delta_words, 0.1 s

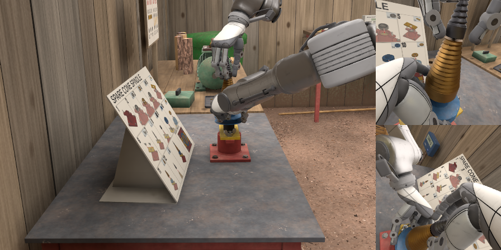R 115 222 1252, 1 100 1, -70 1 -71, 30, tips 15 27 134, 25 74 135, 7 74 136, -11 43 71. L 120 352 1247, 25 70 68, 91 6 -40, 42, tips 13 -14 133, 27 -96 135, 7 -49 67, -11 -47 60. Base. Camera 474, -1 29 96, 100 3 0

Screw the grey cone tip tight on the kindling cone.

R left 3 up 3 tipnear 1 ccw 13 close 1t500500500i500501500m500500500r500500500 L up 1 tipaway 0 close 15t492451484i495558482m500500500r500500500 B500500500
